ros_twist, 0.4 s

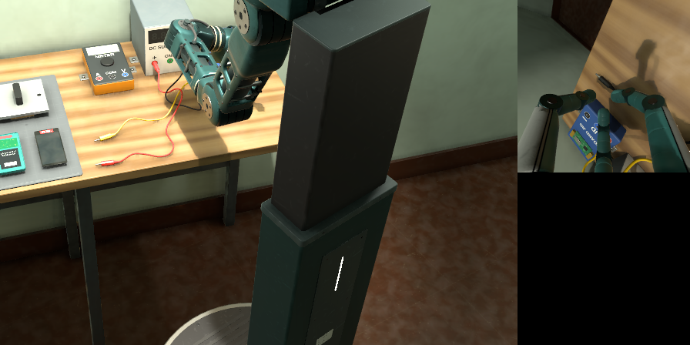R 452 -292 60, 1 -56 -83, 32 79 -52, 25, tips 0 -22 151, 18 10 151, -17 10 151. Base. Camera -767 811 1311, 51 -50 -70, -64 -76 8

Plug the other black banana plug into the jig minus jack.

twist: {linear: {x: -0.014, y: -0.008, z: -0.026}, angular: {x: -0.55, y: 0.50, z: 0.45}}
gripper: {position: 0.022}
thumb: {thumb_x: 0.000, thumb_y: -0.004, thumb_z: 0.002}
index: {index_x: 0.002, index_y: 0.001, index_z: 0.002}
middle: {middle_x: -0.001, middle_y: 0.000, middle_z: 0.002}
cmd_vel: {linear: {x: 0.000, y: 0.000}, angular: {z: 0.000}}
